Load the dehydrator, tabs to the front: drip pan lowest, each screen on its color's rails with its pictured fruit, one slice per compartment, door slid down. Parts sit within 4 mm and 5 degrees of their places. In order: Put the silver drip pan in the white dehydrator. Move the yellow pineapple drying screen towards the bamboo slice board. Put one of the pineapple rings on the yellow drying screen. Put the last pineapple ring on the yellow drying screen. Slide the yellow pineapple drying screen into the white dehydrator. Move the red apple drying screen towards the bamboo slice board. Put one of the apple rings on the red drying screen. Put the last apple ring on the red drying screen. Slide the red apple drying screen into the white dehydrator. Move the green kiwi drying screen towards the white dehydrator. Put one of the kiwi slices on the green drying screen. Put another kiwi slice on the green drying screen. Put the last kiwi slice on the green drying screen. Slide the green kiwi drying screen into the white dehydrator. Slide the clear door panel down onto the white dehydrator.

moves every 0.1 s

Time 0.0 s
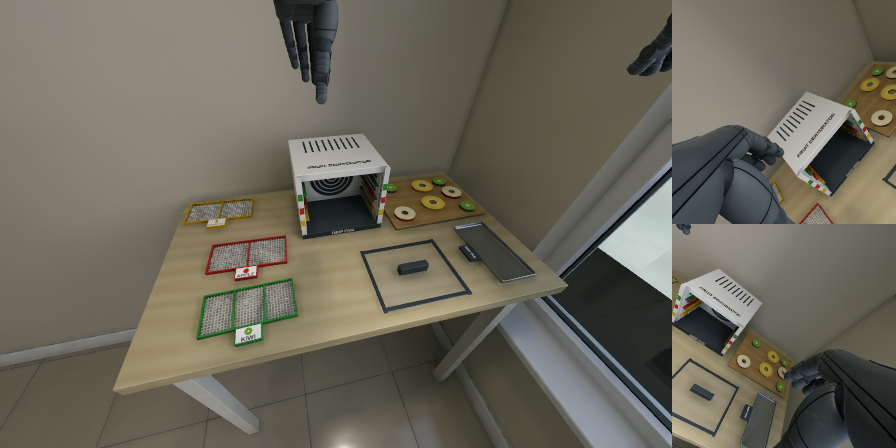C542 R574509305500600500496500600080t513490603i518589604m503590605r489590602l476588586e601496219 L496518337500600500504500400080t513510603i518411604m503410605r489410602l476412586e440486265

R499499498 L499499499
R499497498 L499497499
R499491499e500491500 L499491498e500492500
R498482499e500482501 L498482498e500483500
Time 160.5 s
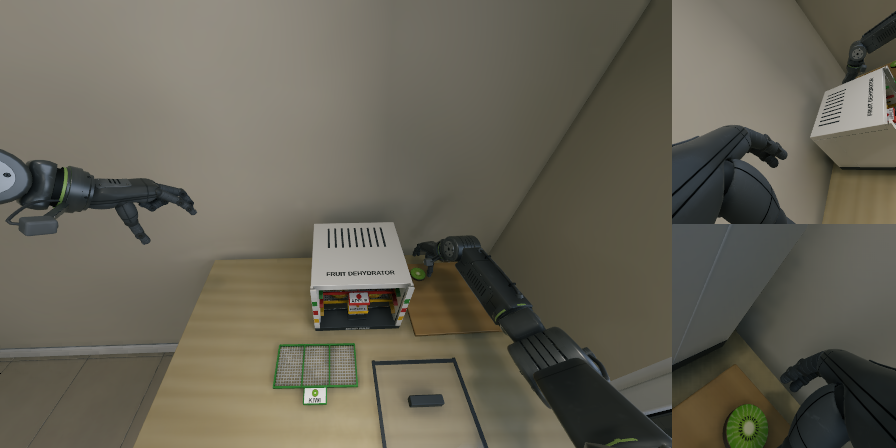C542 R574660379500600500479500598076t512494604i520584605m505583605r492534555l482533550e588605283 L423574333515598515433521429076t513506604i520416605m505416605r492467555l482467550e373552244

R500499500
hold
hold
hold
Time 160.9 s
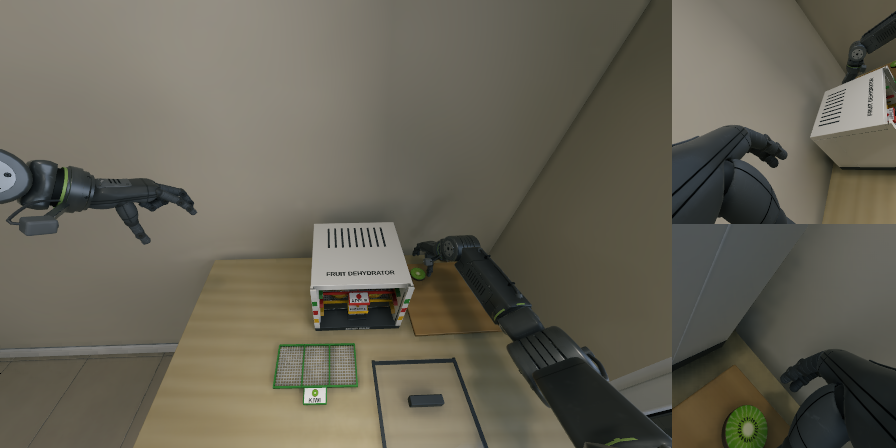C542 R574660379500600500479500598076t512494604i520584605m505583605r492534555l482533550e587605283 L423574333515598515433521429076t513506604i520416605m505416605r492467555l482467550e373552244

R500510499t500505501i500495500m500496500
R499521499t500511502i500496501l500500499
R499529499t500504500i500499500m500498500l501500500
R499529499t500503500i500499500m500498500l501500500
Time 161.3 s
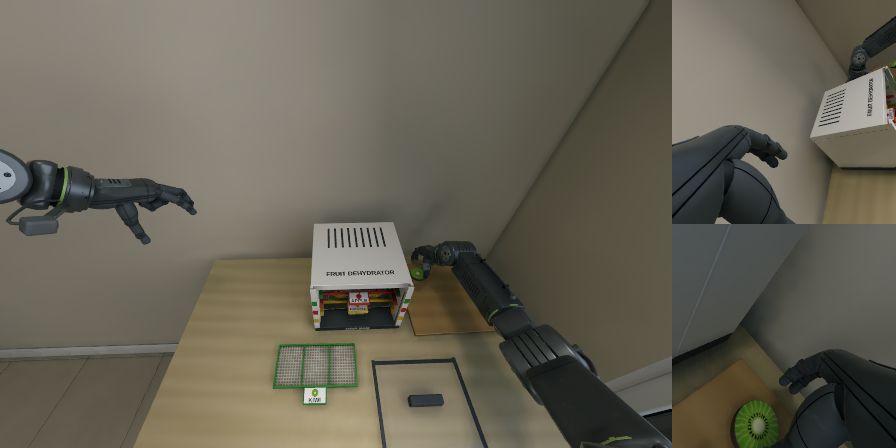C542 R573666380499600500479500598066t513501605i520580606m505580605r492534555l483533550e585605284 L423574333515598515433521429076t513506604i520416605m505416605r492467555l482467550e373552244

R500526499500500499500t501513500i499493500m500492500r500500498l500500499
R499521498t500499500i500500499m500499500r499500500l499500500
R500514498i500501499
Rr500500501l500500501
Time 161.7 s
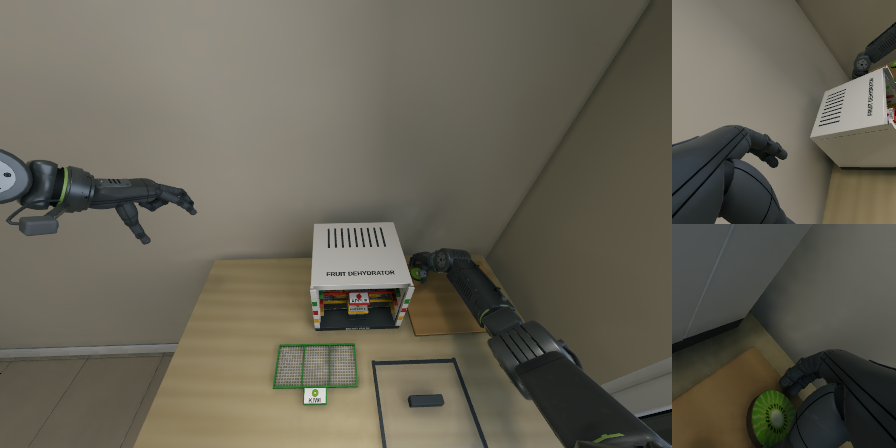C542 R573673379500600500479500598064t513502605i520579605m505578605r491534555l482533550e581606286 L423574333515598515433521429076t513506604i520416605m505416605r492467555l482467550e373552244

Rt500496499
hold
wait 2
Rt500506500i500493500m500495500
hold
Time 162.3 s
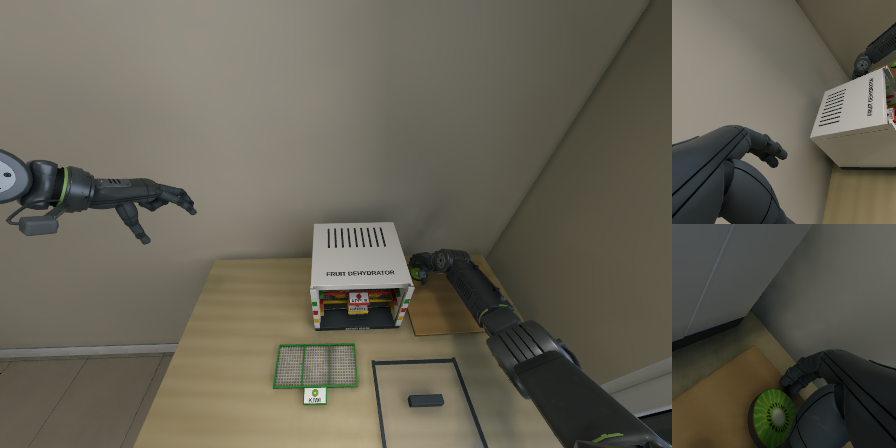C542 R573673380500600500479500598064t513501604i520578605m505578605r492534555l482533550e581606286 L423574333515598515433521429076t513506604i520416605m505416605r492467555l482467550e373552244

Rt500506500i500493500m500495500
Rt500506500i500494500m500495500
Rt500505500i500494500m500495500
Rt500505500i500494500m500495500
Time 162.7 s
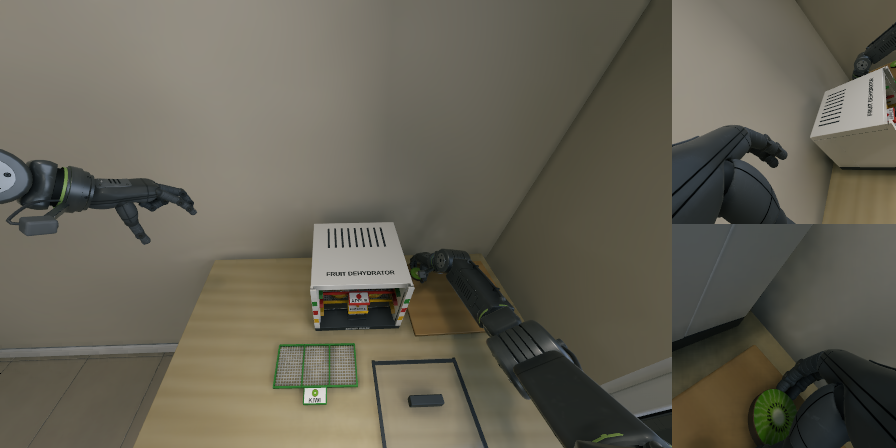C542 R573673380500600500479500598050t513508604i520569605m505571605r492534555l482533550e581606286 L423574333515598515433521429076t513506604i520416605m505416605r492467555l482467550e373552244

Rt500500501i500500501m500495500
Ri500501500m500495500
Rt500502500i500499500m500499500
Rt500507500i500497500r500500499l500500499
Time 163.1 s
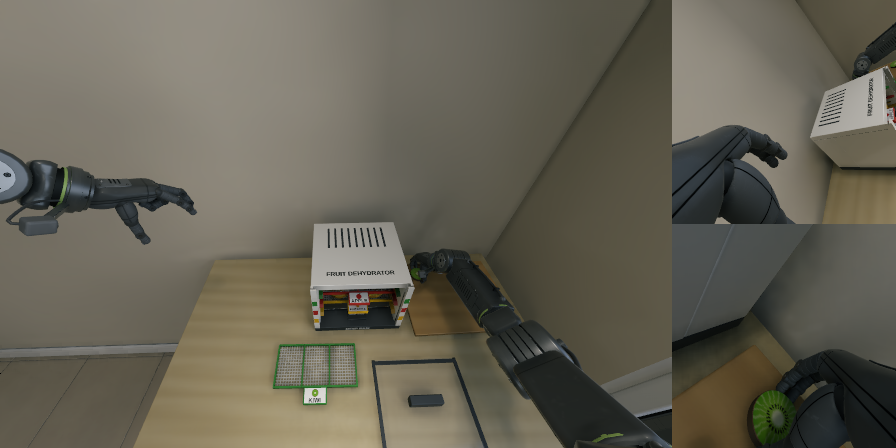C542 R573673380500600500479500598048t512507605i520568605m505568605r492534555l482533550e581606286 L423574333515598515433521429076t513506604i520416605m505416605r492467555l482467550e373552244

R501492498i500497500r500500497l500500498
R501480496m500499500
R501472483m500498500l501500498
R500472462500499501500t501504499r500500498l501501498
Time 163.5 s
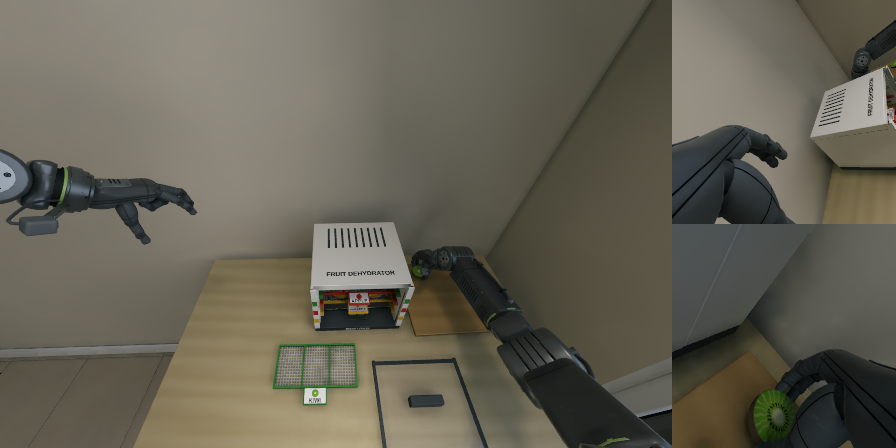C542 R574667377501600500479500598046t512509605i520568605m505569606r492534553l482533548e584607283 L423574333515598515433521429076t513506604i520416605m505416605r492467555l482467550e374552244

R500478439500498501500m500497499
R500487422
R499494413499497500500
R499498410499497500500
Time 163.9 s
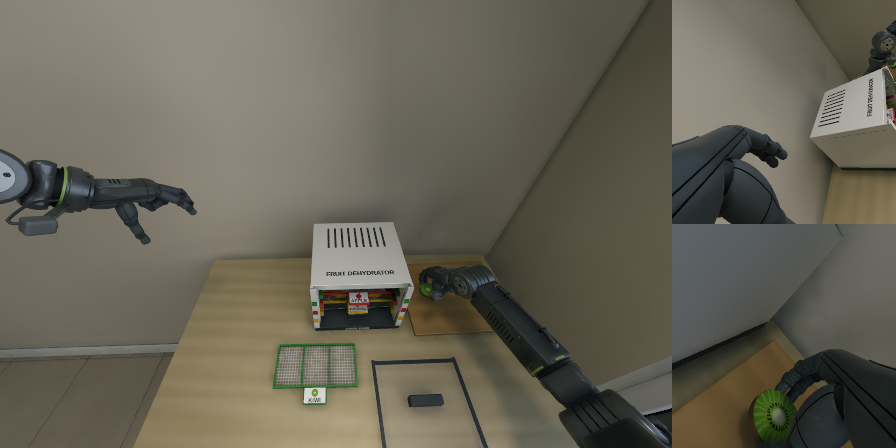C542 R573663353501600501477499597045t513509604i520568605m505568605r492534551l483534547e599611262 L423574333515598515433521429076t513506604i520416605m505416605r492467555l482467550e373552244

R498500410499496500500t499505500i500496500r500501499l500500499
R496500410499496501500
R486500414499496501500
R470500421499496501500
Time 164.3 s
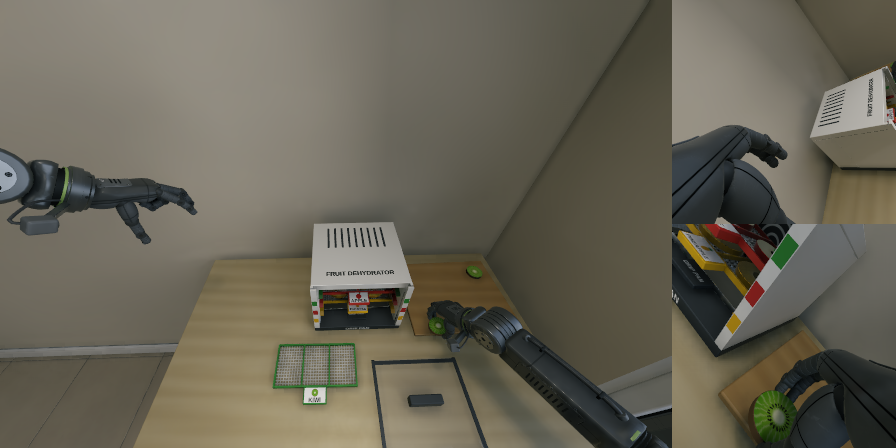C542 R571663325501600501473499596045t512510604i520567606m505568605r492535550l482534546e611606239 L423574333515598515432521429076t513506604i520416605m505416605r492467555l482467550e373552245

R451500437499496501500
R433500458499497501500
R420500477499497500500
R414499489500497500500t501505500m500497500
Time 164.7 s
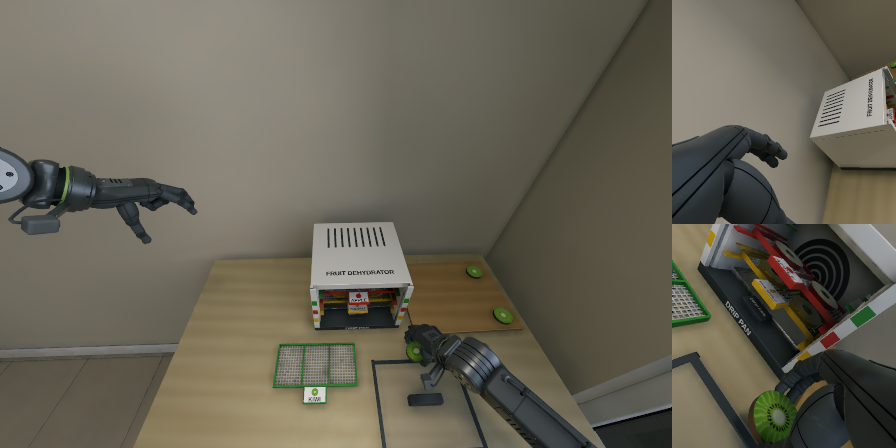C542 R549664311501600500469500595044t512510604i520566606m505567605r492535550l482534546e604613229 L423574334515598515433521429076t513506604i520416605m505416605r492467555l482467550e373552245

R412499494500497500500
R412498495500497501500
R412498495500497501500
R412498495500497501500
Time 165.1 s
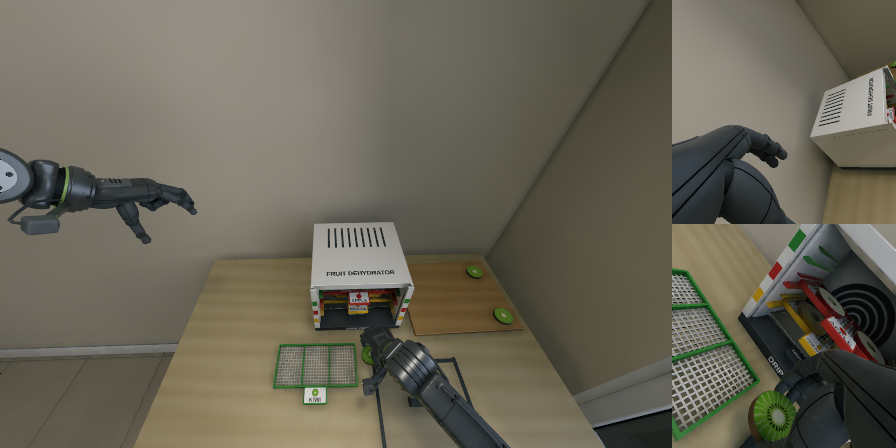C542 R520664309500600500466500594043t512510605i520566606m505567605r492535550l482534546e583626233 L423574333515598515433521429076t513506604i520416605m505416605r492467555l482467550e374552245

R412498496500497501500
R412499496500497501500
R412499496500496500500
R414499496e434502519
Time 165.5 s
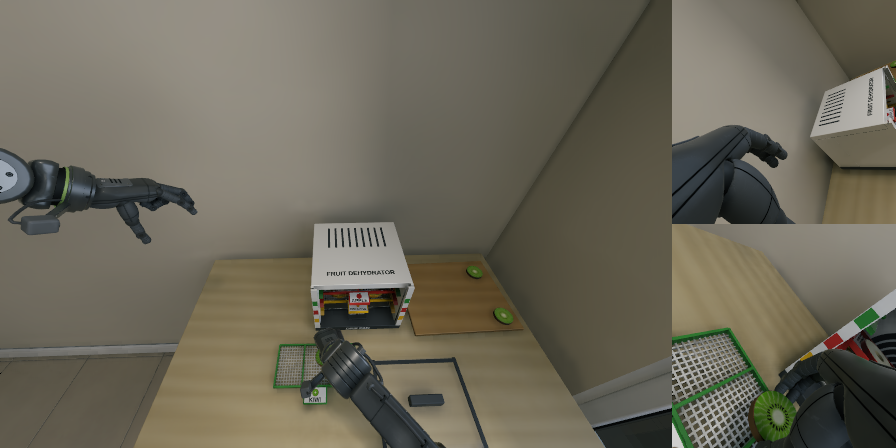C542 R491664308501600499463501593043t513511605i520566606m505567605r492535550l482534546e560631238 L423574334515598515433521429076t513506604i520416605m505416605r492467555l482467550e374552245

R424504495501497501500e450498525
R441514496501498501500e470496530
R463523497e487496527
R482527498500499501500
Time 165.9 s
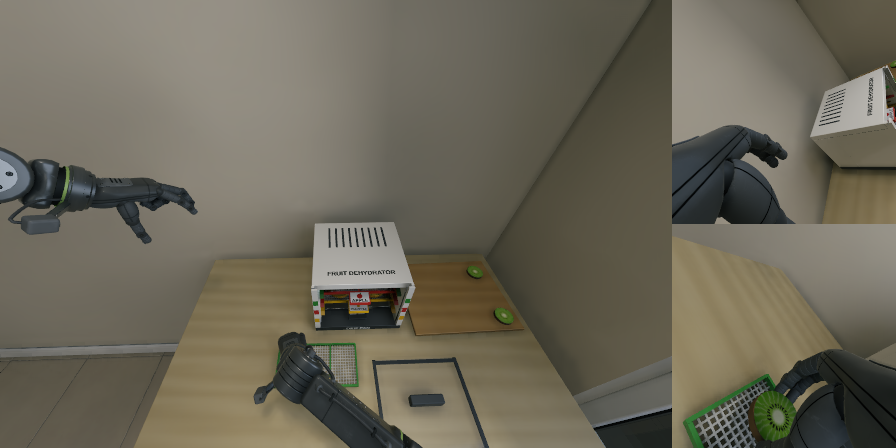C542 R472668307501600500461500592043t513511605i520566606m505567605r492535550l482534546e547630246 L424574334515598515433521429076t513506604i520416605m505416605r492467555l482467550e374552245

R495523499
hold
hold
hold
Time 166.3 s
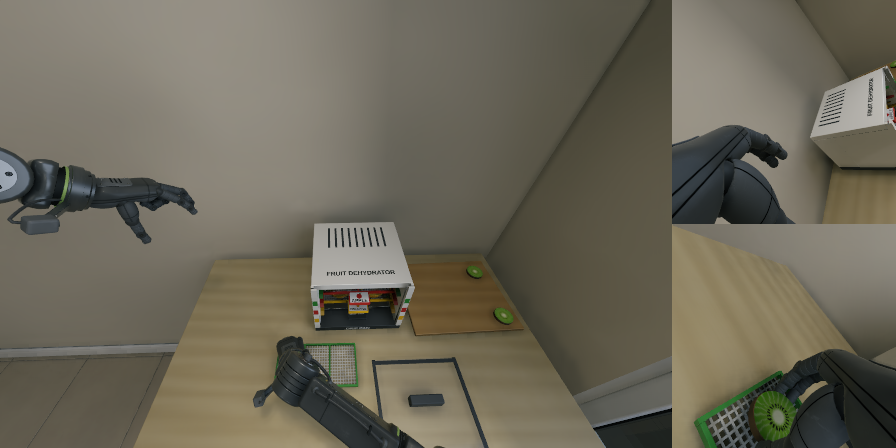C542 R471673307500600500460500592043t513511605i520566606m505566605r492535550l482534546e546630248 L424574333515598515433521429076t513506604i520416605m505416605r492467555l482467550e374552245

R501500499
Rt501505500i499496500m500497500
R501500499
R501502499
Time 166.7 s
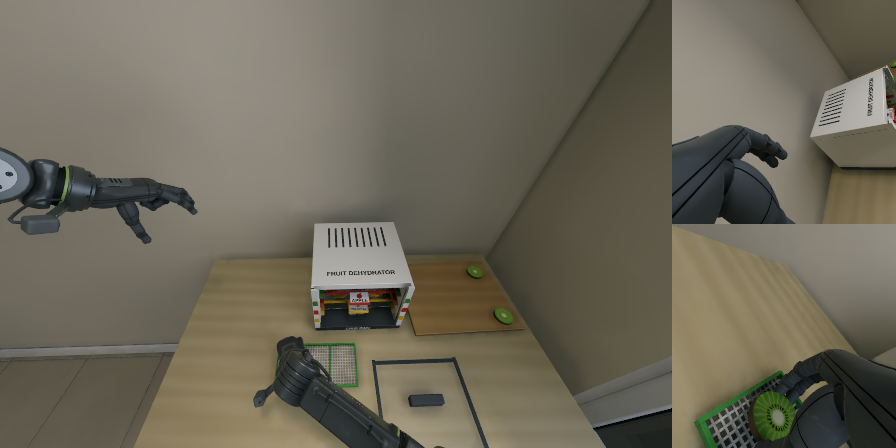C542 R471673307500600500461500592042t513511605i520565606m505566605r492535550l482534546e546630248 L424574333515598515433521429076t513506604i520416605m505416605r492467555l482467550e374552245

R501505499
R500507499e500499503
R501507499e502499506
R501505499e502499506
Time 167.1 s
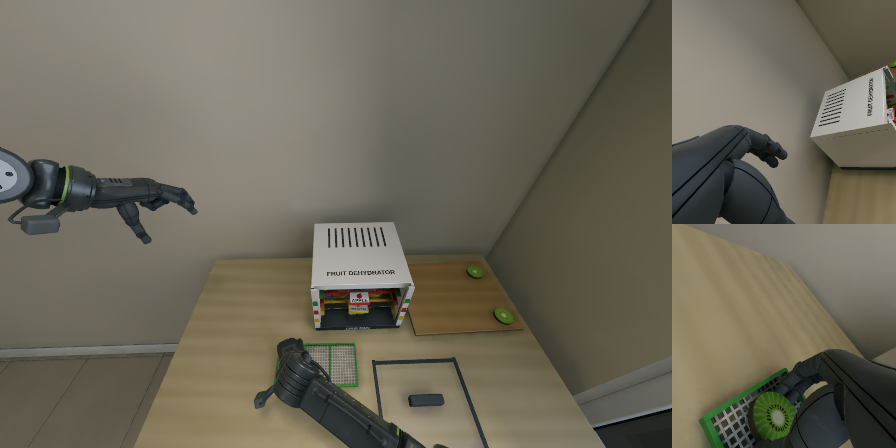C542 R471675307500600500460500592042t513511605i520565606m505566605r492535550l482534546e547630248 L424574333515598515433521429076t513506604i520416605m505416605r492467555l482467550e374552245

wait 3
Rt500504500i500498500m500499500
Rt500501500i500499500
Rt500499500i500501500m500501500
Rt500498500
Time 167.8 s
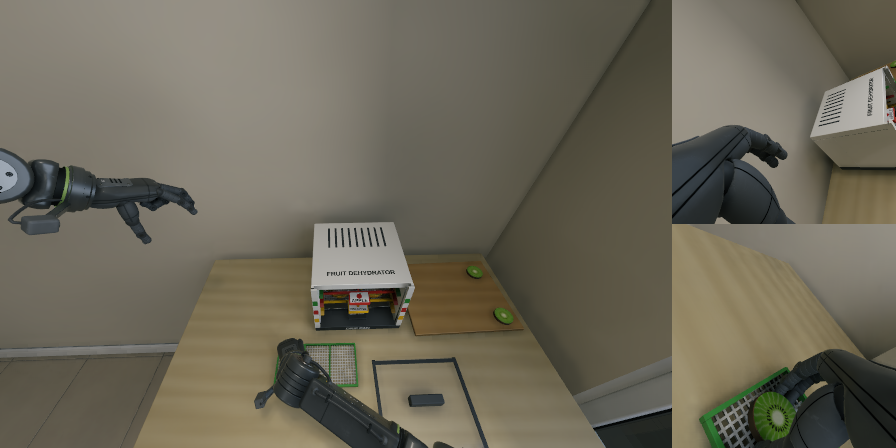C542 R471676307500600500461500592044t513509605i520566606m505566605r492535550l482534546e547630249 L424574333515598515433521429076t513506604i520416605m505416605r492467555l482467550e374552245

Rt500498500i500503500m500503500
Rt500497500i500503500m500503500
Rt500495500i500508500m500507500r500500501l500500501
Rt500493500i500512500m500510500r500499502
Rt500496500i500511499m500510500r500498503
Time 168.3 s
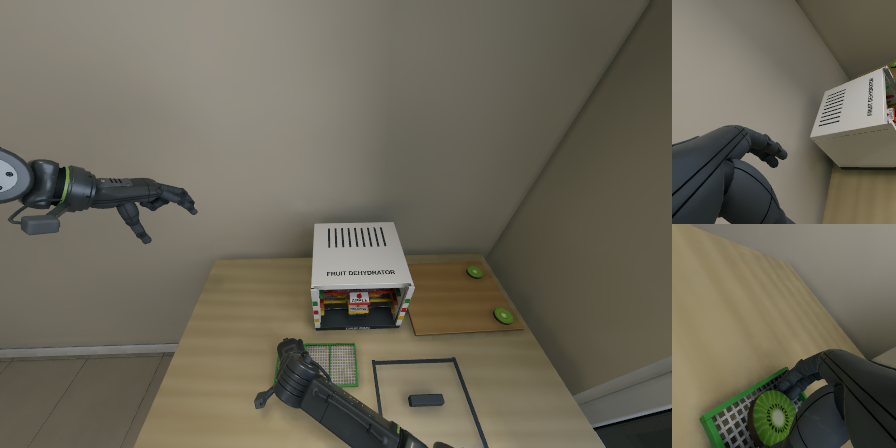C542 R471676307500600500461500592056t513504605i520573606m505572605r492535551l482534546e547630249 L424574334515598515433521429076t513506604i520416605m505416605r492467555l482467550e374552245

Ri500504499m500508499l500500501
Ri500499499r500500502l500500501
R501499499i500497500m500501500r500501502l500499503
Rm500497500r500500501
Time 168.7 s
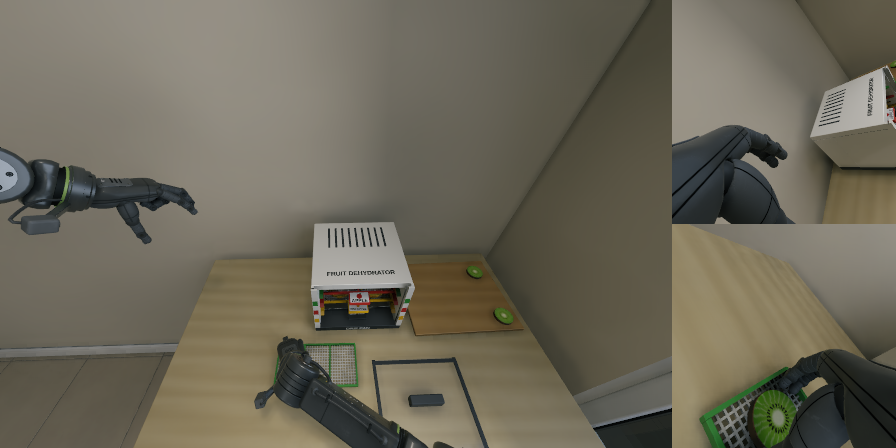C542 R471676307500600500461500592063t513503605i520576605m505580605r492534554l482533549e547630249 L424574333515598515433521429076t513506604i520416605m505416605r492467555l482467550e374552245

Rm500496501r500500501
R501497499
R502486499
R506475499m500499500
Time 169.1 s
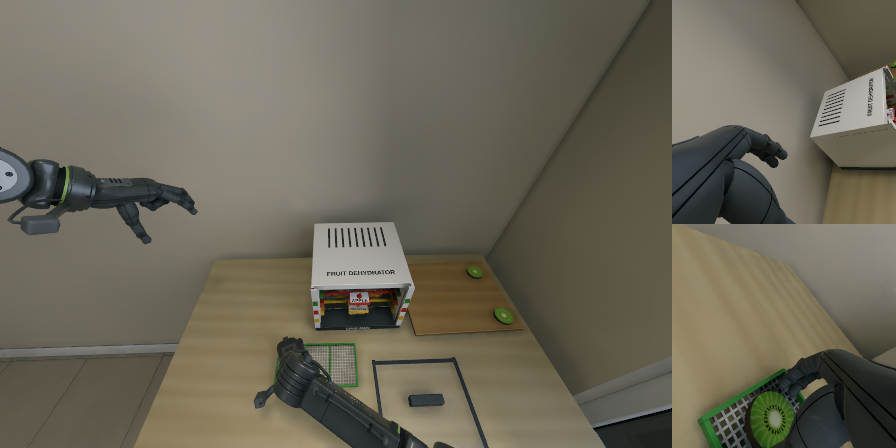C542 R471673307500600500460500592060t513503605i520576605m505576606r492534555l482533550e547630249 L424574333515598515433521429076t513506604i520416605m505416605r492467555l482467550e374552245

R524469500500501500500
R545470501500502500500
R567478502
R581487502500503500500e566497490
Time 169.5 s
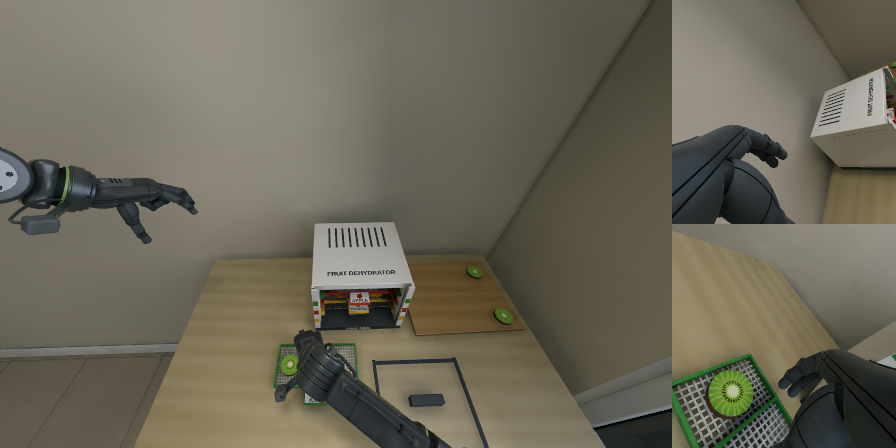C542 R482665308500600500462500592060t513503605i520576605m505576605r492534555l482533550e557631247 L424574333515598515433521429076t513506604i520416605m505416605r492467555l482467550e374552245

R589493503500503500500
R591496503500503499500
R592496503500503499500
R591497503500503499500
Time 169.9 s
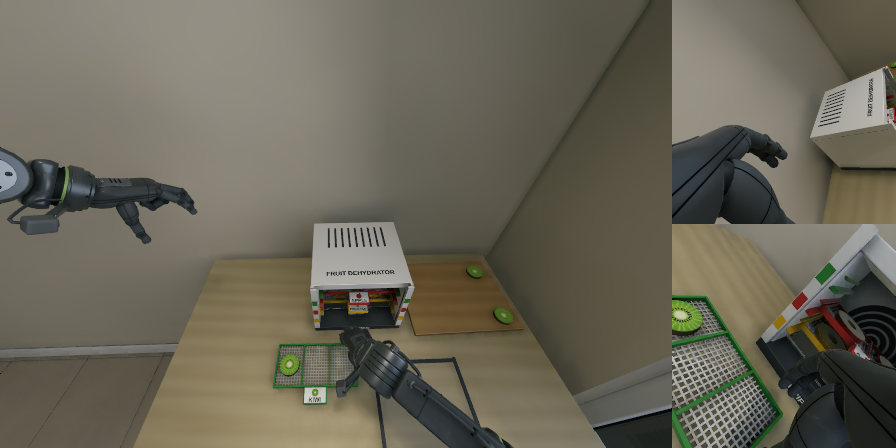C542 R515663309500600500465500594060t513503605i520576605m505576605r492534555l482533550e581627243 L423574333515598515433521429076t513506604i520416605m505416605r492467555l482467550e374552245

R591496503500503500500
R591496505500503500500e571455487
R591496508500503500500e567448491
R590496513500503499500e560444496
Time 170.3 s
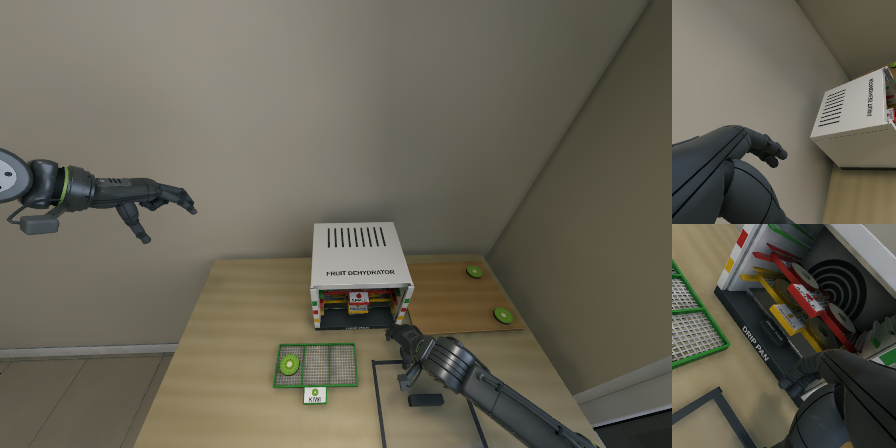C542 R544662311499600500468500595060t513503605i520576605m505576605r492534555l482533550e604613238 L423574334515598515433521429076t513506604i520416605m505416605r492467555l482467550e373552245

R588496518500503499500e551444501
R587497523500504499500e542446505
R586496528
R585496530500504500500
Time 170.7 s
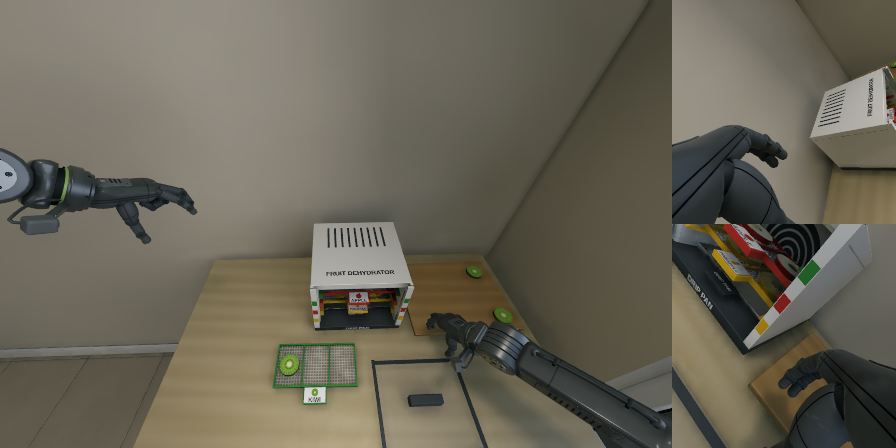C542 R573662319500600499471501596060t513503605i520576605m505576605r492534555l482533550e620595239 L423574334515598515433521429076t513506604i520416605m505416605r492467555l482467550e373552245

R585496531
R585496531501504500500
R586495531501504499500
R585495531501504499500
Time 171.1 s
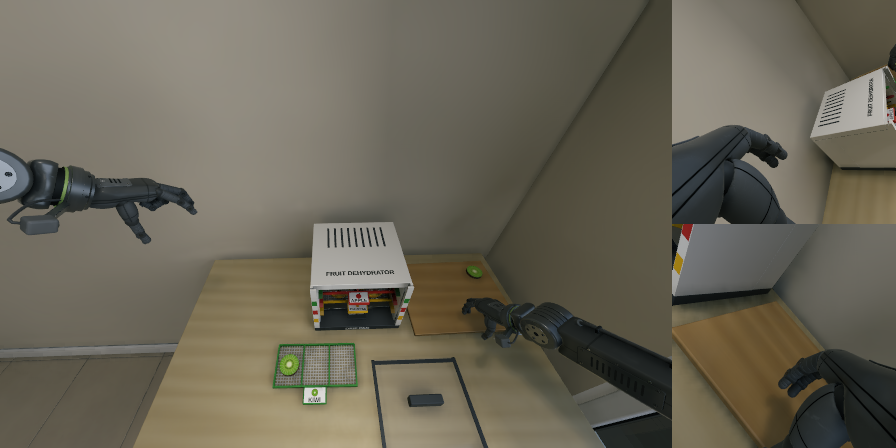C542 R597661329500600499474501597060t513503605i520576605m505576605r492534555l482533550e626582244 L423574333515598515433521429076t513506604i520416605m505416605r492467555l482467550e373552245

R582495530501504499500
R575496528501503500500
R560497522
R543498515500501500500
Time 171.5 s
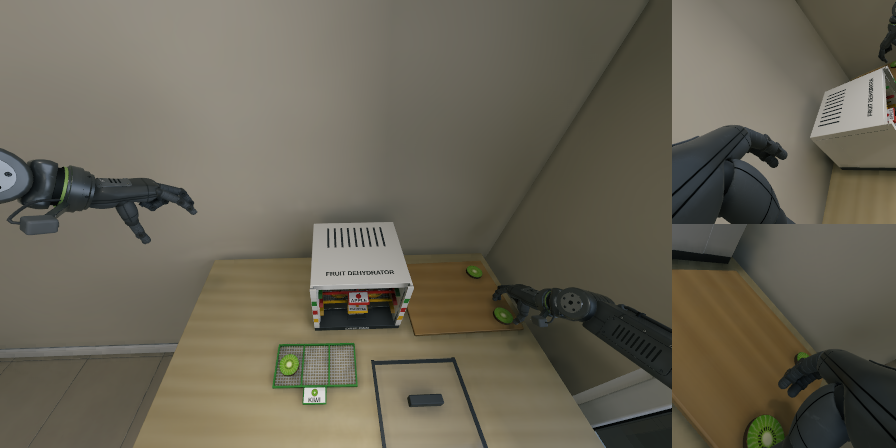C542 R625659339500600500478500598060t513503605i520576605m505576605r492534555l482533550e624583250 L423574333515598515433521429076t513506604i520416605m505416605r492467555l482467550e373552244

R524499508500501500500
hold
R502500500
hold
hold
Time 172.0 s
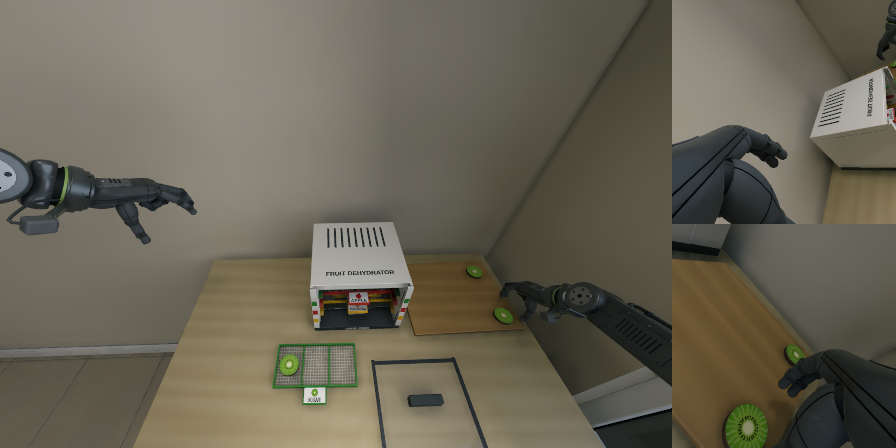C542 R629660341500600500479500598060t513503605i520576605m505576605r492534555l482533550e623585252 L423574333515598515433521429076t513506604i520416605m505416605r492467555l482467550e373552244

hold
hold
R499499499
R498499499
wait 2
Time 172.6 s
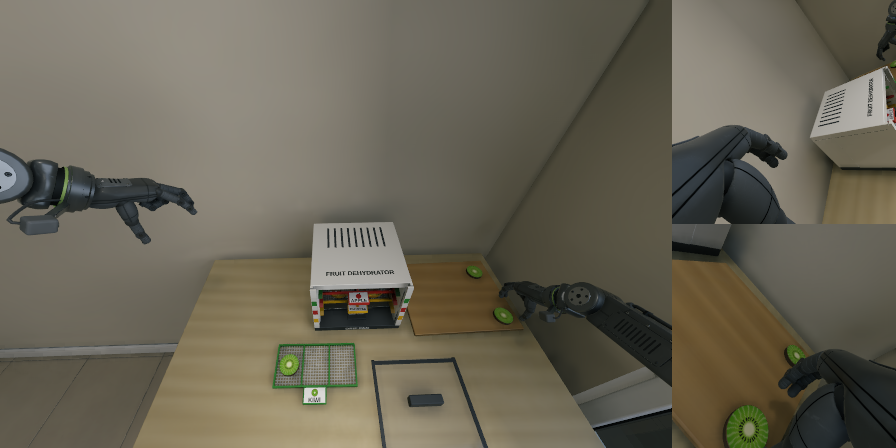C542 R629660341500600500479500598060t513503605i520576605m505576605r492534555l482533550e623585252 L423574333515598515432521429076t513506604i520416605m505416605r492467555l482467550e373552244

hold
R499510498t500497500i500504500m500503500
R499521498
R498528499i500503500m500503500
R499529499
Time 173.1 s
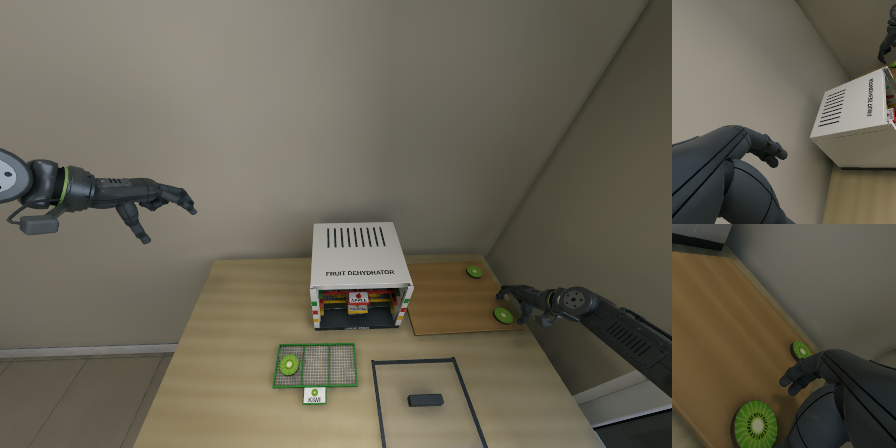C542 R629664341500600500479500598066t513500605i520579605m505578605r492534555l482533550e621589253 L423574333515598515433521429076t513506604i520416605m505416605r492467555l482467550e373552245

R499526499
R499522499
R499514499
hold
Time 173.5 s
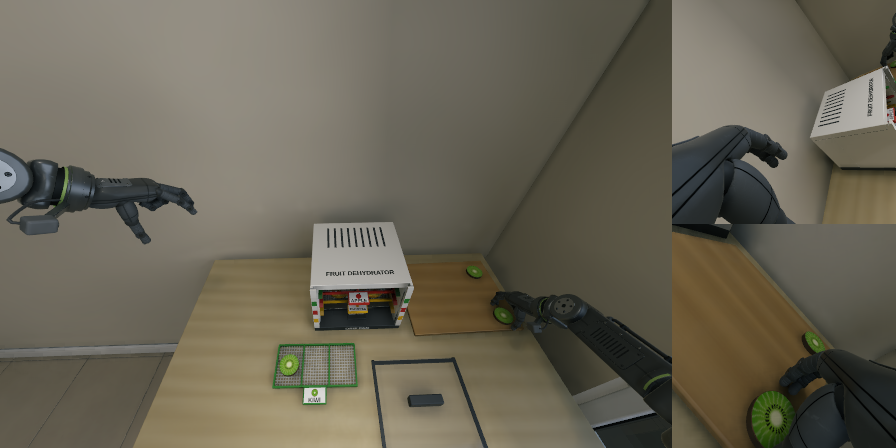C542 R628673341500600500479500598067t513500605i520579605m505579605r492534555l482533550e617595256 L423574333515598515433521429076t513506604i520416605m505416605r492467555l482467550e373552244

hold
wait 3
R500499499
R501499499
hold
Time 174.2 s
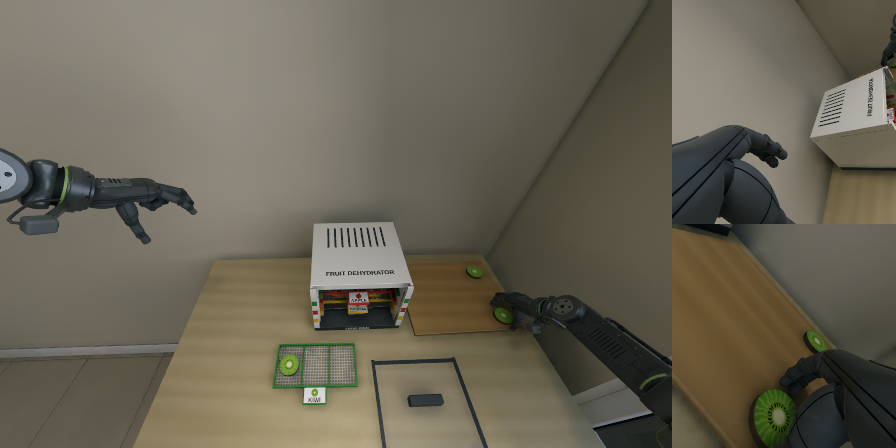C542 R629673341500600500479500598067t513500605i520579605m505579605r492534555l482533550e616595256 L423574333515598515433521429076t513506604i520416605m505416605r492467555l482467550e373552244

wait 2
Rt500501500i500497500m500497500
Rt500503500i500495500m500495500
Ri500495500
Rt500503500i500495500m500495500
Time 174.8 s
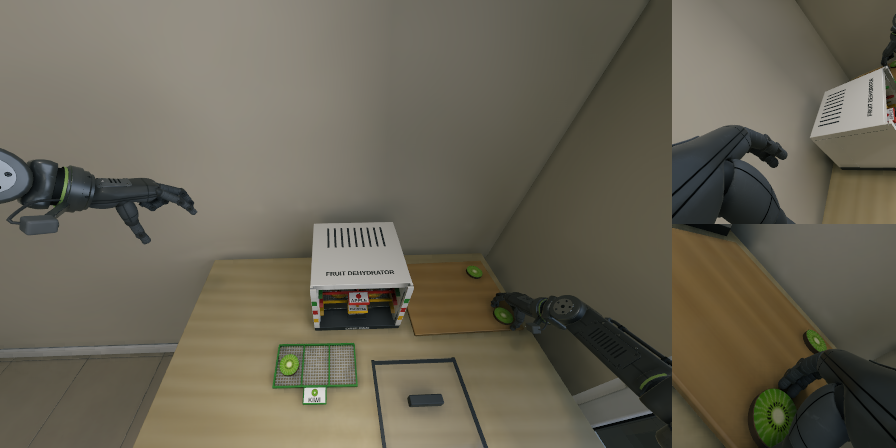C542 R629673341500600500479500598060t513502605i520575605m505575605r492534555l482533550e616595256 L423574333515598515433521429076t513506604i520416605m505416605r492467555l482467550e373552244

Rt500503500i500495500m500495500
Rt500503500i500495500m500495500
Rt500503500i500495500m500495500
Rt500503500i500495500m500495500
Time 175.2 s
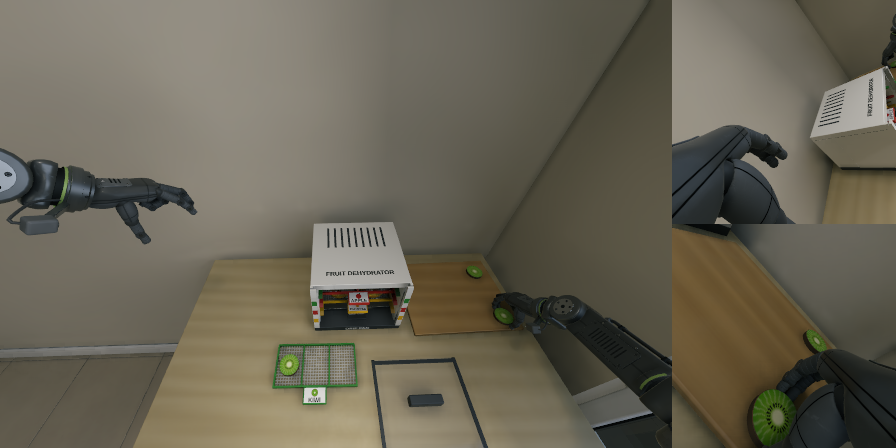C542 R629673341500600500479500598051t513505605i520569605m505569605r492534555l482533550e616595256 L423574333515598515433521429076t513506604i520416605m505416605r492467555l482467550e373552244

Rt500503500i500495500m500495500
Rt500499500i500495500m500495500
Rt500502500i500499500m500499500
Rt500505500m500499499r500501498l500500499
